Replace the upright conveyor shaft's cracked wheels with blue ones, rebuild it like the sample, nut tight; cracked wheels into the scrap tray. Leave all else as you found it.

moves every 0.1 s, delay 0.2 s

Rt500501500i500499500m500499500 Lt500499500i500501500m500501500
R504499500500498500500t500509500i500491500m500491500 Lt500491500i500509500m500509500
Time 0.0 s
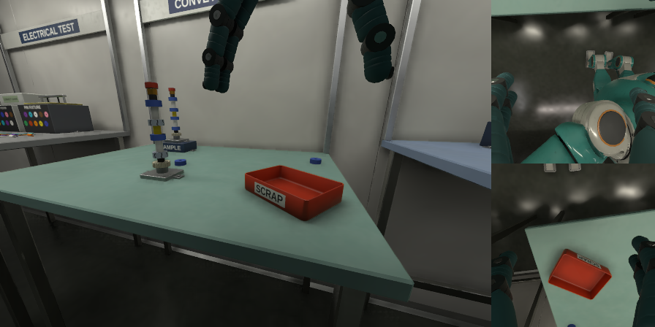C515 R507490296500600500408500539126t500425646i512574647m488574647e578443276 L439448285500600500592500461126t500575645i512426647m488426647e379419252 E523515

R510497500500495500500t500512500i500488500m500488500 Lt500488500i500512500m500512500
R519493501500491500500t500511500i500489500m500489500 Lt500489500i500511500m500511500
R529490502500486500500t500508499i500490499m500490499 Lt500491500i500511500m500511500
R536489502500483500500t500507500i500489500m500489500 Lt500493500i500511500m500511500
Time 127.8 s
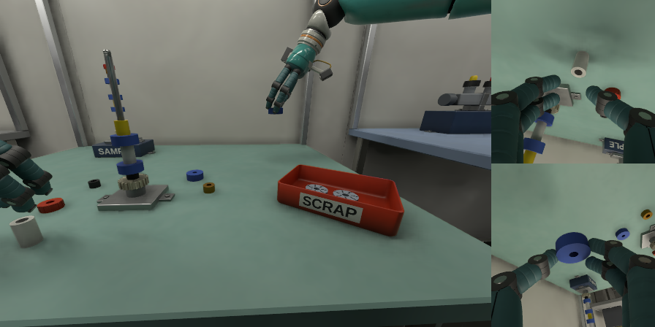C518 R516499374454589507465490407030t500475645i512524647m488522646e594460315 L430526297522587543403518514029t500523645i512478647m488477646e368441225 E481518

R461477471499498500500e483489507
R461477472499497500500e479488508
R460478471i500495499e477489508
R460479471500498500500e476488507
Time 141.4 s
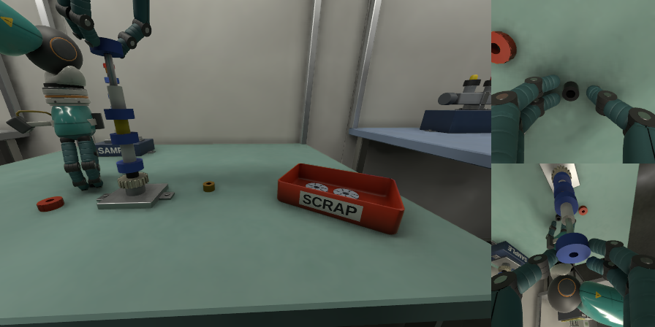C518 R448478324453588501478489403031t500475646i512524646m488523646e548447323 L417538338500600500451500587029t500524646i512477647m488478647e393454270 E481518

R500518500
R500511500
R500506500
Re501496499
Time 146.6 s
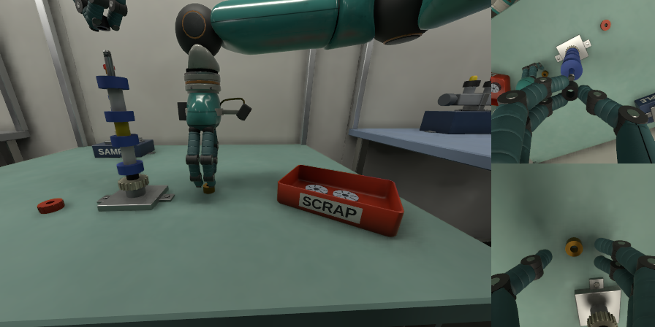C518 R480532332500600500497500400048t500467645i512532647m488532647e554466326 L448472325500600500411499545008t500512645i512487646m488487646e406418262 E481518

hold
hold
hold
R500504500t500505500i500495500m500495500 L498504501
R500508500 L497508501
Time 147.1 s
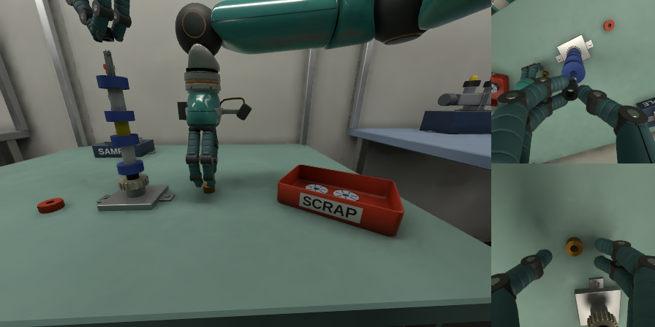C518 R480532333500600500497500400048t500467645i512532647m488532647e554466326 L448475324500600500410500544008t500512645i512487646m488487646e405418261 E481518

R500511500t500505500i500495500m500495500 L498508501
R500512500t500505500i500495500m500495500 L499506501
R500511500t500502500i500498500m500498500 L500506500
R500508500t500506499i500496499m500495499 L500508500
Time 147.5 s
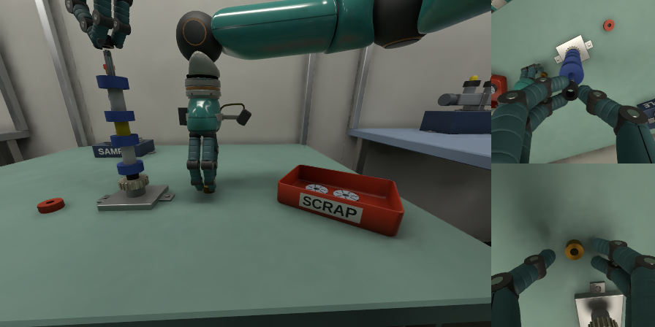C518 R480535332500600500497500400039t500471645i512528647m488528647e554467326 L447477325500600500410500544008t500512645i512487646m488487646e404419262 E481518

Rt500501500i500499500m500499500 L500513500
R500502501t500504499i500497499m500496499 L500518500
Rt500506498i500494499m500494499 L499518500
Rt500499500i500499500m500499500 L499514500
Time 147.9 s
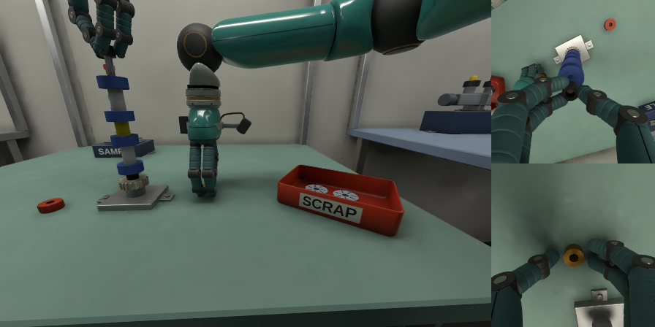C518 R480538332500600500497500400031t500476645i512524646m488524646e554469326 L447481325500600500410500544008t500512645i512487646m488487646e404421262 E481518

R500501500t500497501i500501501m500501501 L500508500
hold
Rm500503501
Ri500503501m500503501
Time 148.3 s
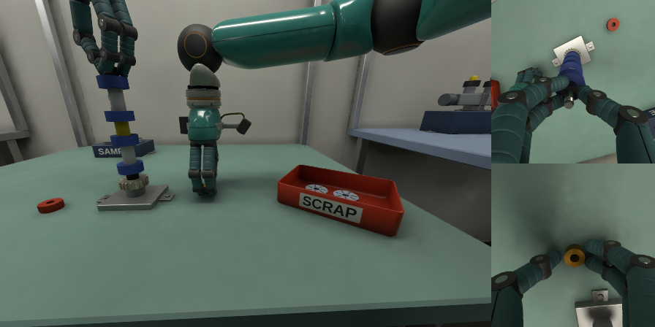C518 R480538333500600500497500400027t500477645i512521646m488521646e554469326 L447487325500600501410500544008t500512645i512487646m488487646e402423263 E481518

Rt500503501i500498501m500498501 Lt500494498i500505499m500506498
Rt500504501i500496501m500496501 L500500500t500498499i500502499m500502499
Rt500505500 Lt500501500i500499500m500499500
Rt500506500i500494500m500494500 L500500501t500502500i500498500m500498500
Rt500506500i500494500m500494500 L500499501t500503500i500497500m500497500
Rt500506500i500494500m500494500 L500491500t500504500i500496500m500496500
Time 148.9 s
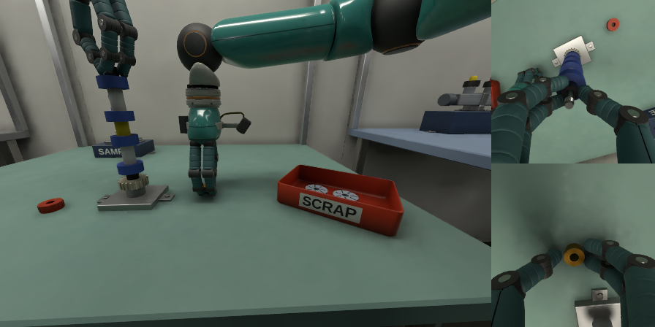C518 R480538333500600500497500400024t500479646i512520647m488520647e554469326 L447487325500600500410500544010t500513646i512487646m488487647e402423263 E481518

Rt500506500i500494500m500494500 L500480500t500513500i500486500m500487500
Rt500502499i500498499m500498499 L500468500i500489500m500489500
Rt500505497i500496498m500496498 L498463500500501501500i500492500m500492500
Rt500509496i500494497m500494497 L492470498500502501500
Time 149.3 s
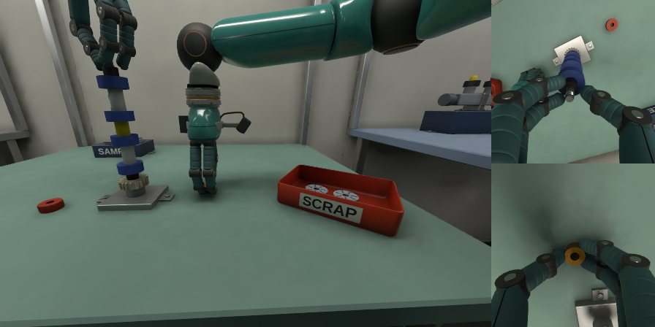C518 R480537333500600500497500400014t500484646i512515647m488515647e554469326 L447482325500600500410500544020t500519646i512481646m488481647e403422263 E481518

Rt500510496i500493497m500493497 L485484496500503500500
Rm500494498 L476505493500503500500e484501488
R500501500e501496500 L469524491500503500500
R500493500 L468537491500504500500
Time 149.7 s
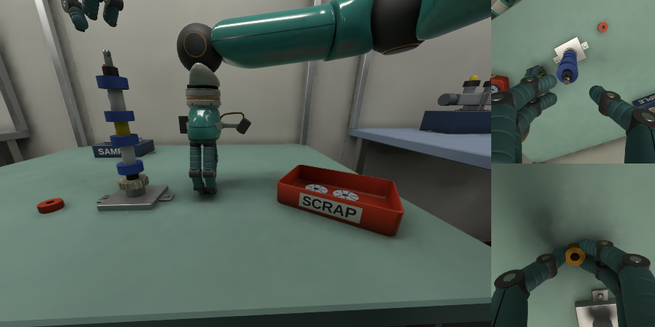C518 R480538333500600500497500400013t500484645i512514646m488514646e554469326 L444470324500600501411500546037t500528646i512474646m488474647e403418260 E481518

R500481500 L470544492499505500500
R499466500 L473547493499505500500
R498455499 L476548494500504500500
R495450498 L479549494501504500500
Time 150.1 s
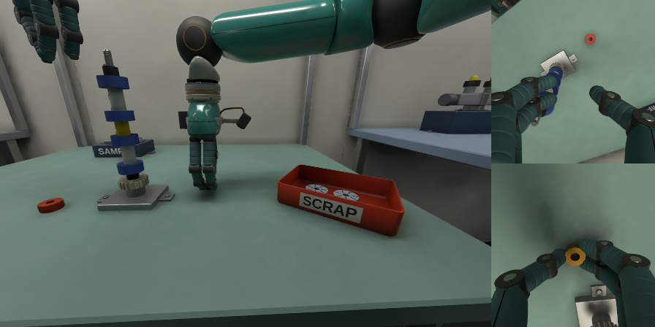C518 R480534333500600500497500400012t500485645i512514646m488514646e554466326 L431484320500600500414500552037t500528646i512473646m488474647e392424255 E481518

R491449497e492473497 L481551494500504500500e487517496
R487449496e487472496 L483552495500504500500e490518500
R484450496e482475495 L486551497500504500500
R481452495e479476494 L490547498500504500500
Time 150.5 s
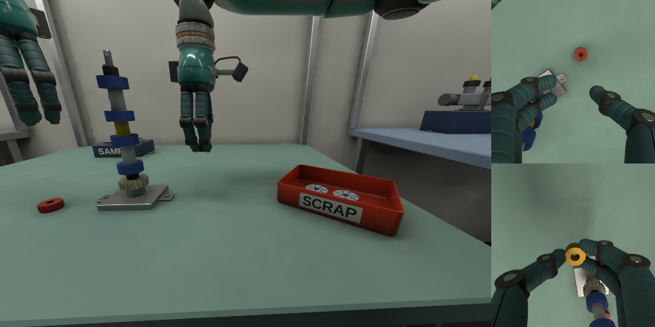C518 R478513332500600500497500400012t500485645i512514646m488514646e552456325 L421506317500600500418500557037t500528646i512473646m488474647e385432252 E481518

R478453494e474477492 L494541499500504501500
R474454493e470476489 L497530500
R471458492e466479487 L499521500501501500500
R469462492e465480484 L500510500
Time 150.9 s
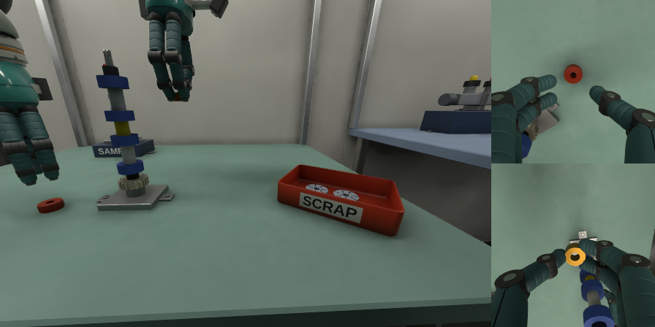C518 R470492330500600500497500400012t500485645i512514646m488514646e543445322 L416526316500600499422500563037t500528646i512473646m488474647e382441254 E481518

R467466491e462481481
R470476492e466486481
R474485493500499501500
R484499496
